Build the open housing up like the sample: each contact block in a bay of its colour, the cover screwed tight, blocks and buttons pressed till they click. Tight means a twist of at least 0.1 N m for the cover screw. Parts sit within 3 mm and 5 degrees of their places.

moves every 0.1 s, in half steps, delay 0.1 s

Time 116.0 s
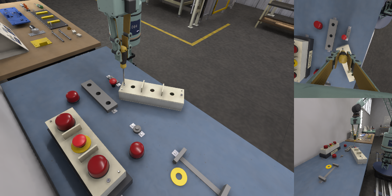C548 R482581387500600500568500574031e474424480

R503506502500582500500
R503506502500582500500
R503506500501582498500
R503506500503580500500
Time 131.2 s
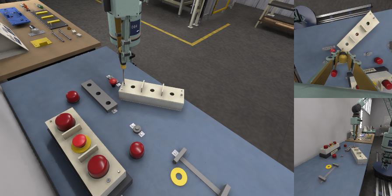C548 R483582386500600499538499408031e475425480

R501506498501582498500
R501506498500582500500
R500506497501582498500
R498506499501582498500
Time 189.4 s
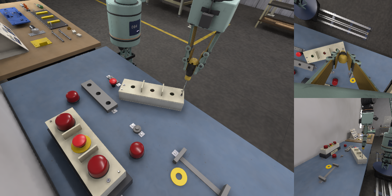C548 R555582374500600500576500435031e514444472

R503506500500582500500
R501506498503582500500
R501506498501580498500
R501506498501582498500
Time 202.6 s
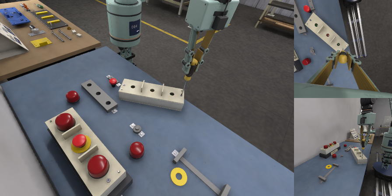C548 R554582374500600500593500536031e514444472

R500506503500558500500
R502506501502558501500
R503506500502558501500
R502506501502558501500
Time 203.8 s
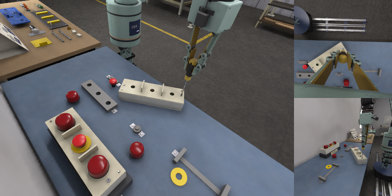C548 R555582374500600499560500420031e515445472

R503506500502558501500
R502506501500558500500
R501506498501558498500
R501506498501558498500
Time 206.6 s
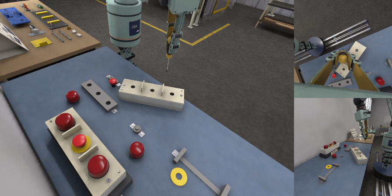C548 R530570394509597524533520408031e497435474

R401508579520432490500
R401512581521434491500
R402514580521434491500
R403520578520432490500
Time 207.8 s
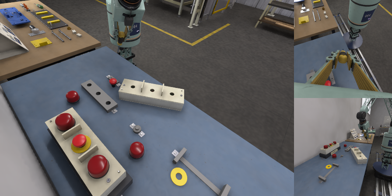C548 R470592442472583549590506543031e483431475

R481576516508456493500
R497568500499474494500
R513556482490488490500
R524546470482496484500
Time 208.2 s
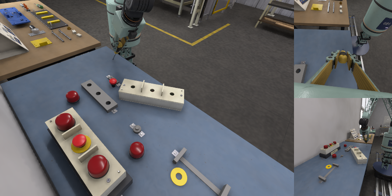C548 R469607443465583544578500562031e487438469

R526550467475500480500
R525556469471500479500
R522558474471500479500
R519558477472500477500
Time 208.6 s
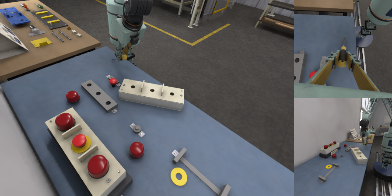C548 R474617437474591531578501562031e486438469

R513560482474500478500
R509556487477500481500
R506546492480500483500
R501534496485500487500
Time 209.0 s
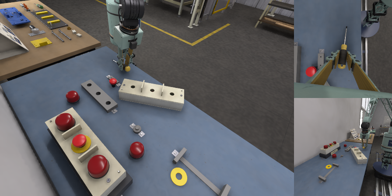C548 R477630433486598516578501563031e482439468

R498520499
R500510500495500494500
hold
hold
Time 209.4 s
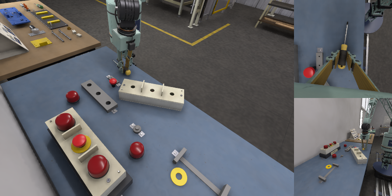C548 R477633433491599511578500563031e480440467

R500502500500502500516
hold
R500500500498500499500
R500500500
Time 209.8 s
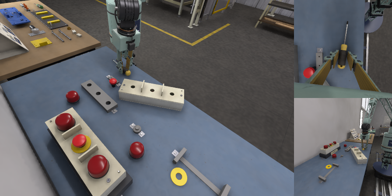C548 R477634433491599511578500562047e479440466

R500498500
R502490501
R501476498
R505448489
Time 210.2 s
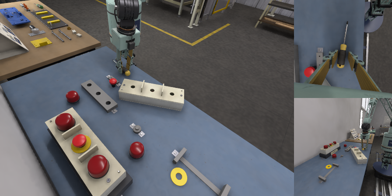C548 R477631433491599510578500563047e479438468

R512424477502498501500
R521412454499482509500
R533414428497466518500
R543426410496456522500
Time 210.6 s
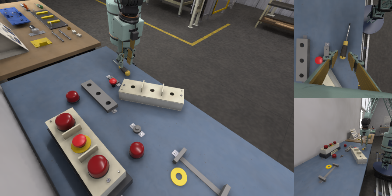C548 R481613423485599507569505572047e484429477

R547438398496450526500
R549452392494446528500
R551462389492446529527
R551470386490448527500
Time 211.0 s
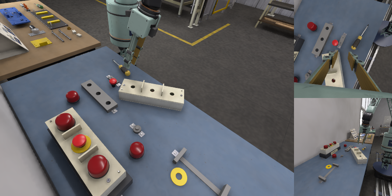C548 R491602401467594496535516592047e498432477

R553474383490448527500
R553480383488448526500
R554486381488448526500
R556490382488448526500
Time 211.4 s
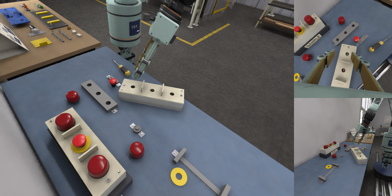C548 R503597376456587478495522597074e510441473

R556496380487448525500
R554500381488448523500
R553502383488448523500
R554508381486448522500
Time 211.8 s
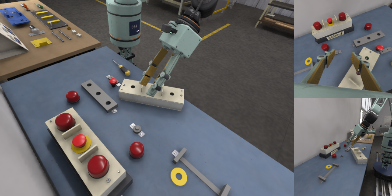C548 R514597351453578459457521588074e518453467

R557512381486446522500
R556518382486446522500
R556524382486446522500
R555530384486446522500
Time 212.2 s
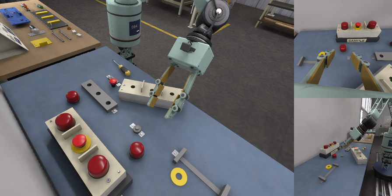C548 R525599329459570442429515569074e522463462

R552536384487448521500
R551544389486448519500
R549554392487448518500
R546570403489458512500
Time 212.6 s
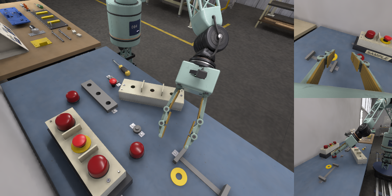C548 R537610302474561426406502535074e523486451

R540582415490474507500
R529588437490486503500
R517586460493492500500
R505558479
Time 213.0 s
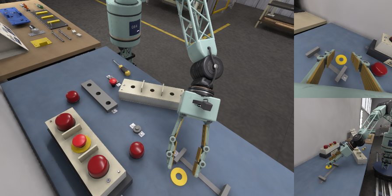C548 R543628289479559422403499525074e524510445

R503534490
R501512496
hold
R498502499
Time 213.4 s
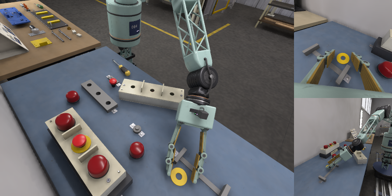C548 R544632288481558421403500524074e524514444

hold
hold
hold
R500504500
R499508502
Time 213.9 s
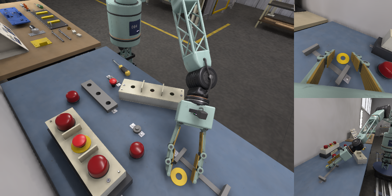C548 R543632288481557420403500523074e524514444

R499510502
R497508500500502500500
hold
R500502500
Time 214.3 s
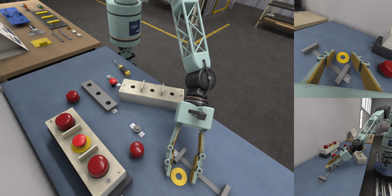C548 R543634288481557420403500524074e524515443

hold
R500502500500500500490
R500502500500500500490
R500502500500500500490
R500502500501500498490
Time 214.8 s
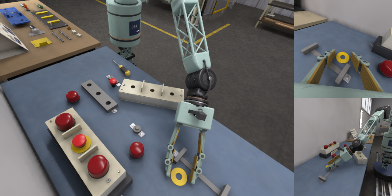C548 R543634288480557420403500524064e524515443

R500502500501500498484
hold
hold
hold
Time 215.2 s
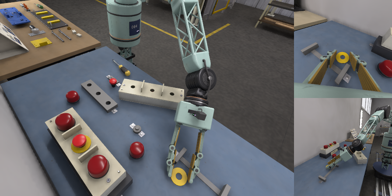C548 R543634288481558421403500524058e524515443

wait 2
R500490500
R500472503
R497440515500502500500
R492416529502510501500
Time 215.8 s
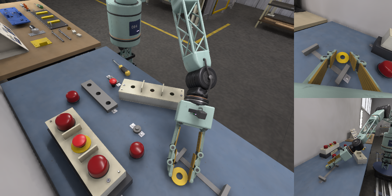C548 R543631288481557420403501524057e524512444

R484410555503530500500
R477418580504548501500
R474432600504560505500
R471448608504566505500
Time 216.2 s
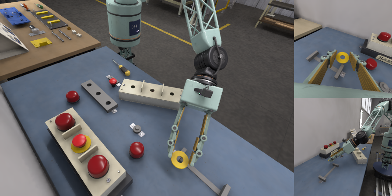C548 R539611302466557426410503544057e530492452

R473462612504566505500
R472470616504566505500
R472480620504566505500
R470488619504566505500
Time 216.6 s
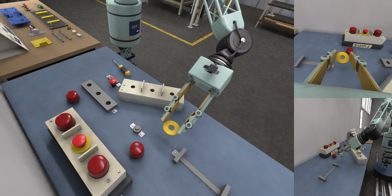C548 R533603326438558447437503578057e539489458

R469496621505566506500
R472502620506566505500
R470512619505566504500
R471518618505564504500
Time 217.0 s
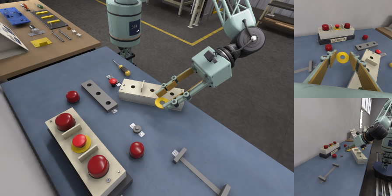C548 R527602352421558479476503597057e542494458

R475532613506560502500
R477544602506552502500
R481554573506532502500
R489556546
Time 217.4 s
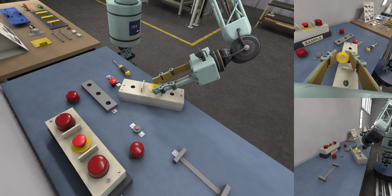C548 R522609375419558509513502599057e541500455

R496542522503506500500
R500522507
R500506500
hold
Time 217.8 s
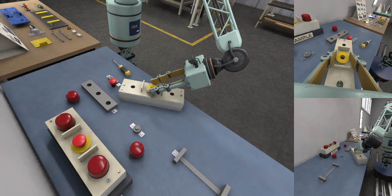C548 R521617379419557514517500599057e541504454

hold
hold
hold
hold
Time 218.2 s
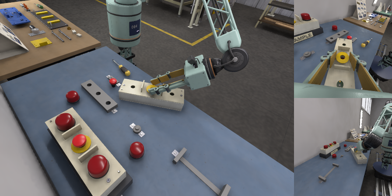C548 R521617379419558514517500599057e541504454

R502500501
R502502501
R502502501
R500506503
R500508503
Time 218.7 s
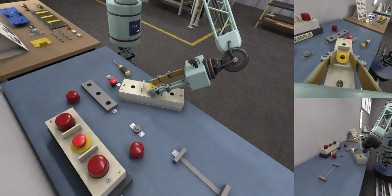C548 R521617379419558514517500599057e541504454

R500508500
hold
R500502500
R500502500500500497500
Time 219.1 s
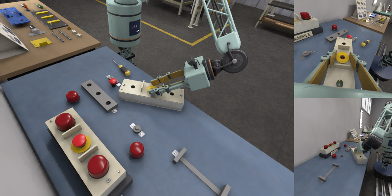C548 R521618379419557514517500599057e541505454

hold
hold
R500500500500500500517
hold
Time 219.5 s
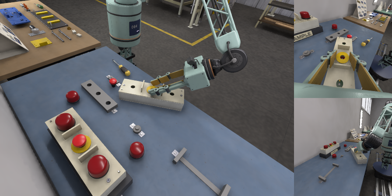C548 R521619379420558513517500599059e541504454

hold
hold
hold
R500490500
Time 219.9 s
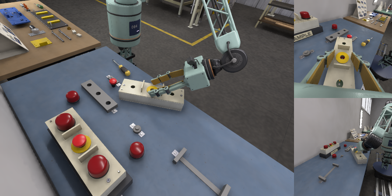C548 R521619379420558513517500599074e541504454

R499478502500502500500
R495458504497510490500
R489446505494520481500
R484446505492530470500
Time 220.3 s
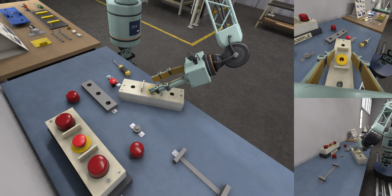C548 R520612379423562516521501598074e539499454

R482458507493538462500
R476464510494544461500
R475468511495548462500
R473472510497550460500
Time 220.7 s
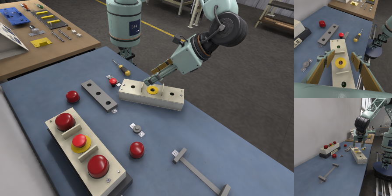C548 R515603382450581531551498586074e519479453

R470474510498550462500
R469476512500552463500
R469482512502554464500
R466482512503554465500
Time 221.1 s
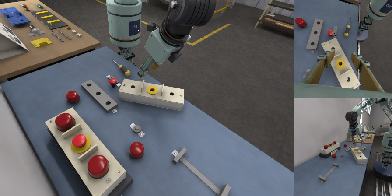C548 R510599384481589540574486566074e503470452

R465484514503556465484
R465486514506558468500
R462486515509560467500
R462490515511562468500
